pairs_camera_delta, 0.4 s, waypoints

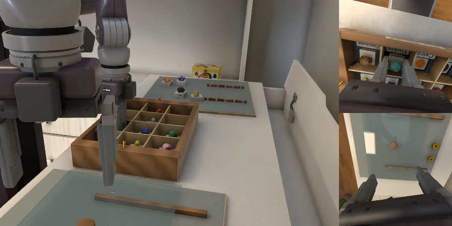R -120 64 346, -2 93 37, 100 0 6, 94. L -128 33 761, -2 93 36, 22 -35 91, 35. Base. Camera 361, 2 -93 -37

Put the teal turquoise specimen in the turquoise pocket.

R: position x=+0 y=+0 z=+0 | L: position x=-1 y=+7 z=+3 rotation rx=-0.1 ry=+0.0 rz=+0.0 grip=-35 | base forward=+0 left=+0 turn_left=+0.0
